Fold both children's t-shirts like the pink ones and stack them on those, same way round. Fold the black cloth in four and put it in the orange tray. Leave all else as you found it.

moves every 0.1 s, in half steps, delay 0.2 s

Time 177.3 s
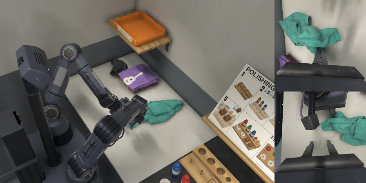C545 R508825504493598520567490573046e480735428 L500844538552582525434557451001e423744558

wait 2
L496488498
L494478499
L493474501
L490474502
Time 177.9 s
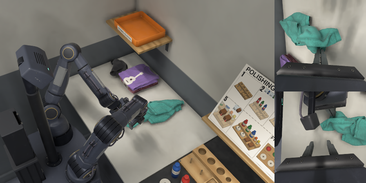C545 R508825504493598520567490573046e480735428 L500843537552582525434557451001e422744558

L490476502
L488476503
L486478507492500503500
L483480510484502506500
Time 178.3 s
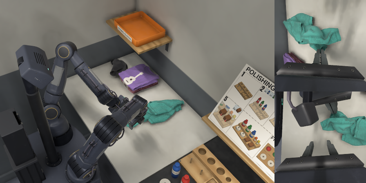C545 R508825504493598520567490573046e480735428 L498837538552582525434557451001e417742558

L478480515481504509500
L475480517481504509500
L472480520481502509500
L467482525481502509500
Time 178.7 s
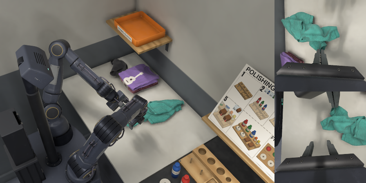C545 R508825504493598520567490573046e480735428 L495833541548586515431548446001e409740559

L464482528481504509500
L467484527482504507500
L478490516488502503500
hold
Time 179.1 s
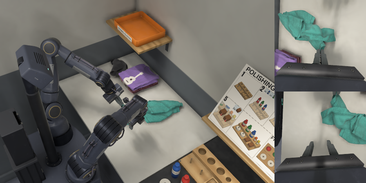C545 R508825504493598520567490573046e480735428 L487829547542591501427535441001e395740563

hold
hold
hold
hold
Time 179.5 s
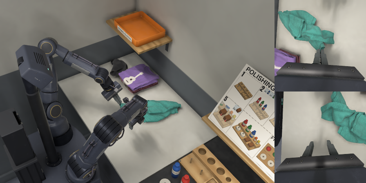C545 R508825504493598520567490573046e480735428 L486829548542591499426533441001e393740563

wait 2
R479502519503502497497
R460506542509504493500
R454508550510506491500
R456510546510506491500
R459514545510506491500
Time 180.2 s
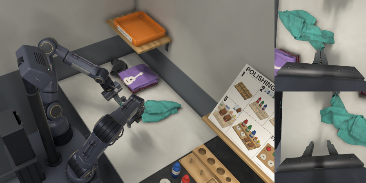C545 R504826508496597523568486572046e479735429 L486829548542591499426533441001e393740563

R462514542512506492500
R469514537512504492500
R473516532512504492497
R477518527509506493500
